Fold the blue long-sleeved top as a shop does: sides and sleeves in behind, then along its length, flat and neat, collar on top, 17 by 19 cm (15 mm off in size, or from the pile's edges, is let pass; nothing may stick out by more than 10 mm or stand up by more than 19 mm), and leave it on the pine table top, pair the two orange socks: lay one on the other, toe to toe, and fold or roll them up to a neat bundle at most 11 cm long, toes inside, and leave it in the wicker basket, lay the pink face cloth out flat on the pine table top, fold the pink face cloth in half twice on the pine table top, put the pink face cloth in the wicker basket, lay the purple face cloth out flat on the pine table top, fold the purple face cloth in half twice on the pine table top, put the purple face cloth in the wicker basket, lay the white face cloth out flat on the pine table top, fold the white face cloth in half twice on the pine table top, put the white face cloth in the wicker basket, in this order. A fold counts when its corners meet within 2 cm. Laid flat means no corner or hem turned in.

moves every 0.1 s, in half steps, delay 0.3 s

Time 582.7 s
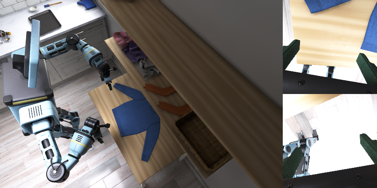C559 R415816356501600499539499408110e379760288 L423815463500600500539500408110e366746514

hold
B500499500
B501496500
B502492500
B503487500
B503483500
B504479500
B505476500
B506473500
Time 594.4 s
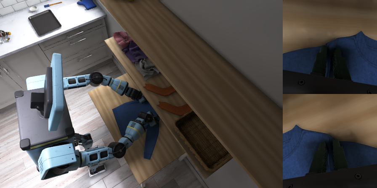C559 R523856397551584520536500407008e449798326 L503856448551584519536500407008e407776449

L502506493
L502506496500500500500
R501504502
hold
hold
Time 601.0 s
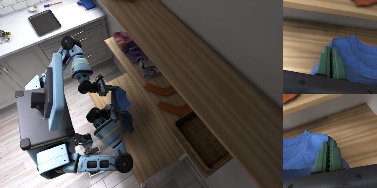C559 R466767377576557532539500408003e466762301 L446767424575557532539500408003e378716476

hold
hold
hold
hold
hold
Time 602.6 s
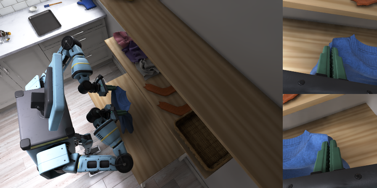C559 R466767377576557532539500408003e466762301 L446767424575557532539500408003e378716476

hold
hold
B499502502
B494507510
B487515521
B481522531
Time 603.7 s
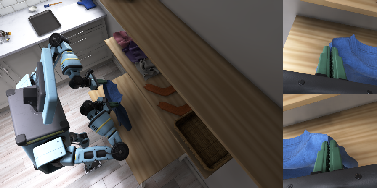C559 R450767395572557539548500412003e460762316 L426767439572557539548500412003e357716483

R508502497501498502500
hold
hold
hold
hold
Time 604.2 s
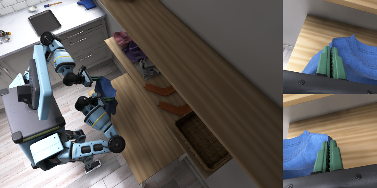C559 R444767401570557543552500415003e454762326 L417767445570557543552500415003e342716487

hold
hold
hold
hold
hold
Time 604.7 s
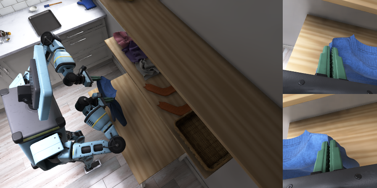C559 R443767401570557543552500415003e455763325 L417767445570557543552500415003e342716487

hold
hold
hold
hold
hold
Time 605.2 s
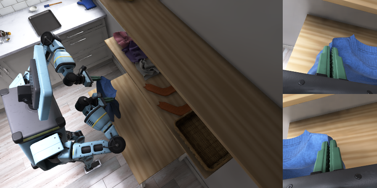C559 R443767401570557543552500415003e455763325 L417767445570557543552500415003e342716487

hold
hold
hold
hold
hold
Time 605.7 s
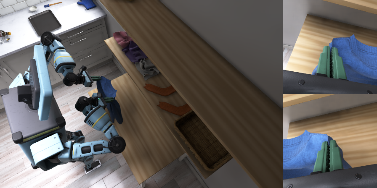C559 R443767401570557543552500415003e455763325 L417767445570557543552500415003e342716487

hold
hold
hold
hold
hold
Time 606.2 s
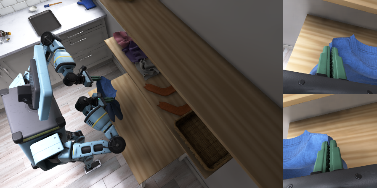C559 R443767401570557543552500415003e455763325 L417767445570557543552500415003e342716487

hold
hold
hold
hold
hold
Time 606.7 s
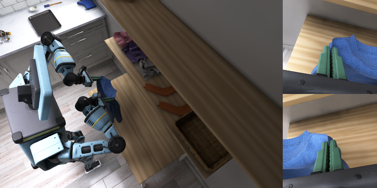C559 R443767401570557543552500415003e455763325 L417767445570557543552500415003e342716487

hold
hold
hold
hold
hold
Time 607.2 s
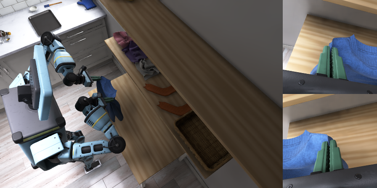C559 R443767401570557543552500415003e455763325 L417767445570557543552500415003e342716487

hold
hold
hold
R544486527e504456482 L544486527
R593472556e507432475 L593472556
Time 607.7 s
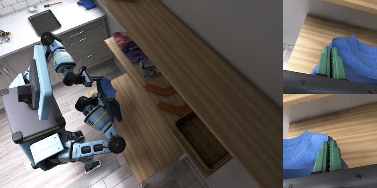C559 R443767401570557543552500415003e455763325 L417767445570557543552500415003e342716487

R625472577e501454492 L623476576
R638482585 L637486586
R637486583 L636488584
R589510554 L587510555
R531542519 L531542519
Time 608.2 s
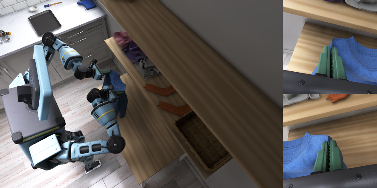C559 R464763414570558542552500414003e455753323 L437763457569558543552500415003e343718487

R504612502 L504614502
R500682500 L499684498e536590508
R492700496498500504500 L491700491500500503500e535596504
R477670485498500507500 L475670483498500507500e524584502
R456628473496500508500 L456628473494500509500e511564502
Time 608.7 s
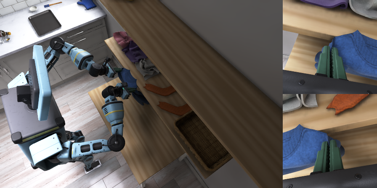C559 R479779423570557543552500415003e454761327 L453779467570558543552500415003e352728487

R440614465493500510500 L441614466491500511500e504556502
R442586465491500511500 L444586467493500510500
R450572469492500513500 L449574468494500512500
R469544481 L467546479494500509500
R488516494 L488514494498500504500
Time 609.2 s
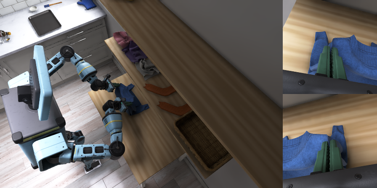C559 R469819418566564540552500415003e450782321 L443819461566564540552500415003e357749488

R497500500498498501500
R500500500
hold
hold
L500500500
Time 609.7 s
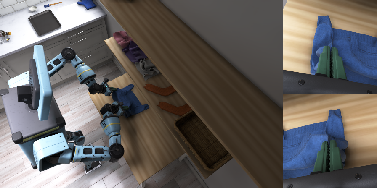C559 R464827414562568538552500415003e449787319 L437827457562568538552500415003e357754488

hold
hold
R479518488498500504500e499504496 L479518488498500504500
R458534476496500505500e496512491 L458534473496500505500
R450540469495500506500 L450540469495500506500
R450536469496500508500 L449536471496498508500
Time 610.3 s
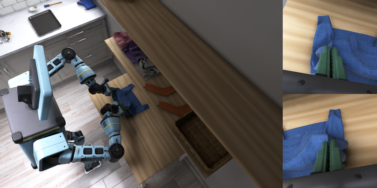C559 R464827414562569538552500415003e449787318 L437827457562568538552500415003e357754488

R449536468494500509500 L448536469494498509500
R449536468494500509500 L448536469494500509500
R446534467494500509500e490516490 L448534469496500508500
R442532465494500509500e491516491 L444532467494500509500
R445528468494500509500e490518490 L445530466495500511500
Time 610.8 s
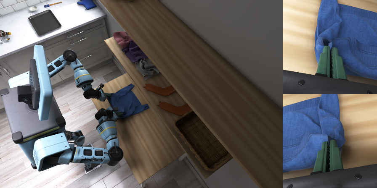C559 R450838405557575535553500415003e446792315 L423838449557575535552500415003e357760488

R450528469494500509500e489518491 L449528471495500511500
R457524475496500508500e490514493 L456524473496500508500
R460524475495500506500 L460522475495500506500
R465518479496500505500 L467518479496500505500
R469516481496500505500 L469518481496498505500
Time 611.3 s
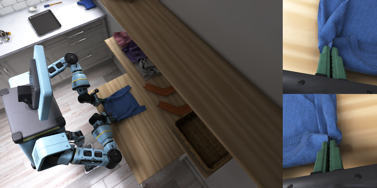C559 R435846397550581531552500415003e444797312 L409846440550581531552500415003e356766487

R473516483496500505500 L473516483496500505500
R478514487496500505500 L478514487496500505500
R487508492498500504500 L487508492
hold
R500500500
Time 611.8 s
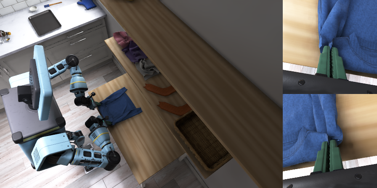C559 R427851391546584528552500415003e441801310 L400851434546584528552500415003e356771486

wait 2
R500504500500500500510 L498502501500500500510
R499506498500500500523 L497506500500500500523
R497504500
R497500500500500500515 L499502498501500502512
R498492497498500504500 L497492500498500504500
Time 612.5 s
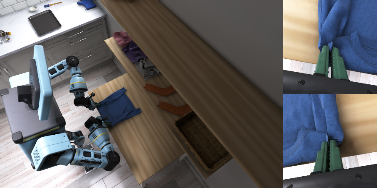C559 R425852390545585528552500415009e440802309 L399852434545585528552500415013e356772486

R498482494496500508512 L494480499495500506511
R501470492496500508500e514478499 L492470503496500508500
R503460490495500506506 L494462505496500508507
R507454492493500510500 L497454510492500513500e489450518
R512450496490500517507 L501448514490500517507e483440520
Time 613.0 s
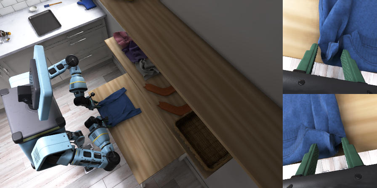C559 R425851390543587526552500415051e441801309 L398851434543586526552500415050e356770487

R522442499489500518500 L508442521490500517500e477438522
R530438500489500518506 L516438525489500518506
R534440502489500518500 L521438529489498518500
R538438507489500518511 L525438531489500518510
R543442511489500518500 L529444533490500520500
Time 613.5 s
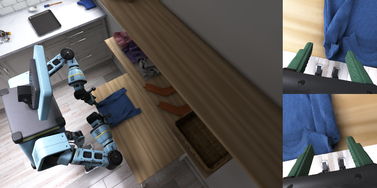C559 R428837388532593520552500415064e446793310 L398837437532593520552500415064e351757492

R546446516489498518509 L533446535490500520510
R554450520487500519500 L541448539489500518500
R555454522489500518500e516452528 L544454540489500518500
R535472514494500512500e512462516 L529472523
R512490503 L509492506498500504500
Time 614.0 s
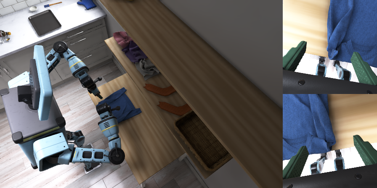C559 R438821390515598509552500415090e451782313 L405821446514599509552500415090e346744495

hold
hold
R508510507505488496497 L510510503497502490497
R515518514510474493500 L519518506490504480494
R518520514510470493497 L519520506488506477500
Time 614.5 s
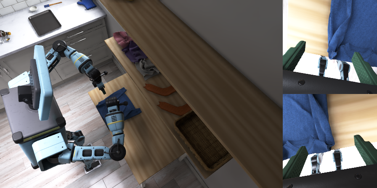C559 R446814393505600504552500415090e453776317 L411815451506600503552500415090e347742494

R516518515511470495493 L521518505490506475496
R516520515512472493500 L521520505490506475500
R516520515512472493497 L521518505488508477497
R516518515512470493500 L521518505488508477500
R516518515512470493497 L521518505488506477497
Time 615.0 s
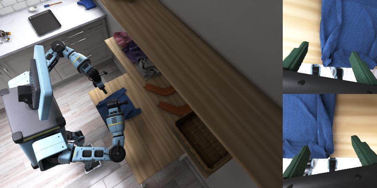C559 R450819396508599513569503428080e452777314 L415819452522597495547485413080e341747497

R516518515511472495500 L521518505488506477500
R516518515511472495496 L521518505490506475496
R516518515512472493500 L521518505490506475500
R515518514512470493497 L519516506488506477497e479520505
R515518514512470493500 L518516504488506477500
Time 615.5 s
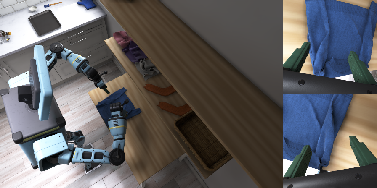C559 R454824401508596526587506451074e452780310 L421824453542589483536466413074e333755501

R513520515511472495497 L518516504488506477496
R513518515511472495500e498502494 L520516503489506478500
R516518515512470493496 L521516505488506477497
R517518513512470493500 L518516504488506477500
R512518513511474495500 L516516505491506477500
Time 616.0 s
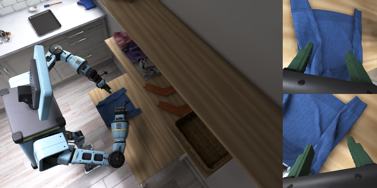C559 R458829405505592538597504478064e450783307 L427828455560575471521450416063e327762502

R507508510506484495500 L511508505
R502502503 L502504503498500497500
L500498500499500498500
hold
hold
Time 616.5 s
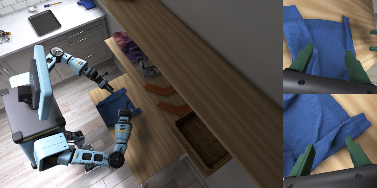C559 R462833409499588547600500502060e450784307 L431832456571559462507440420060e326768501

hold
hold
L502498499497498502500
L502498499492494503500
L503496498488492504500
L504496495484492505500
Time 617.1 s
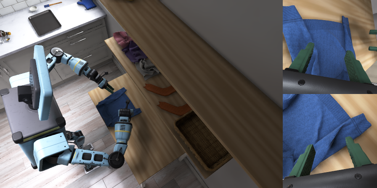C559 R462833409499588547600500503060e450784307 L431832456571559461507440421060e326768502

L505494494482490506500
L505494494478486507500e504496499
L506490495474484509500e504494499
L509490496470482510500e503500500
L511488495465478510500e502502499
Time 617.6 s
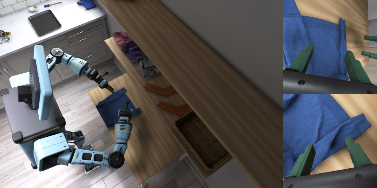C559 R462833409499588547600500503060e450784307 L432831455572556459516429431060e326769501

L509488496464476512500e502502499
L513482498461476514500e503500498
L513488498456474515500
L516484501455470516500
L515488504453470517500
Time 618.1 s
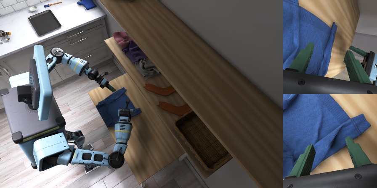C559 R462833409499588547600500502060e450784307 L435828454575550457535415461060e327768501

L519484506450468517500
L519486509447466519500
L520484510444464518500
L519488513443464520500
L520492517441462521500
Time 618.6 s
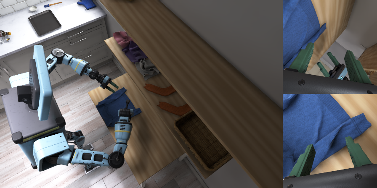C559 R462833409499588547600500503060e450784307 L439824454580543457553416515060e328770501

L520492520439460522500
L518496521438460523500
L515500524438460523500e503506498
L513504525436458524500e502508499
L513506525434456526500e504504499
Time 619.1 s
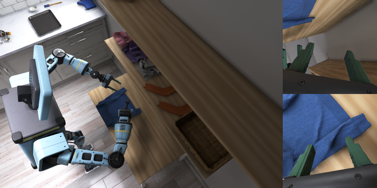C559 R462833409499588547600500503060e450784307 L445821459586537465549454574060e330770500

L512510526434456526500e506504498
L508512524434458526500e505502496
L505518521436458527500e505504496
L501522519437458526500e506504498
L497528517437458526500e506504498
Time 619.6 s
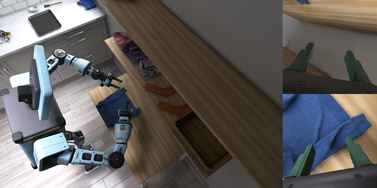C559 R462833409499588547600500502060e450784307 L449822466589540477517519597060e331771500

L498524514438458528500e506502498
L494524509438458528500
L491528504438458528500
L491524501441460528500
L489524498446462527500
